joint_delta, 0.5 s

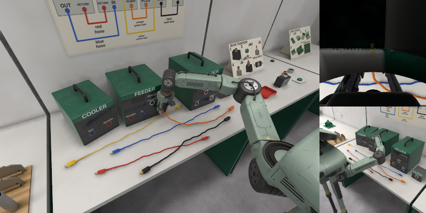R joints 38 107 -89 90 97 -83 51, 822 78 923, 23 0 -97, 2 -100 0, 36. Torso joints 621. Base. Camera 176 449 1552, 68 -37 -63, -48 -88 0

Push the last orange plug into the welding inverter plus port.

R610526587578523426600500 B500500500
